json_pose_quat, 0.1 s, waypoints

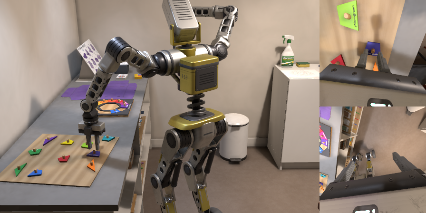R 394 -249 355, 0 0 -100, 0 -100 0, 110. L 19 549 48, 0 0 -100, -78 -62 0, 28. Base. Camera -1405 1116 794, 78 -51 -35, -56 -83 -3
{"right": {"position": [0.394, -0.249, 0.355], "rotation": [0.000, 1.000, 0.000, 0.000], "gripper": 0.110}, "left": {"position": [0.019, 0.549, 0.048], "rotation": [0.000, 0.900, -0.435, 0.002], "gripper": 0.028}, "base": [0.000, 0.000, 0.000]}

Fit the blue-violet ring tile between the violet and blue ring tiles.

{"left": {"position": [0.019, 0.550, 0.036], "rotation": [0.003, 0.903, -0.430, 0.001]}, "base": [0.000, 0.000, -0.001]}
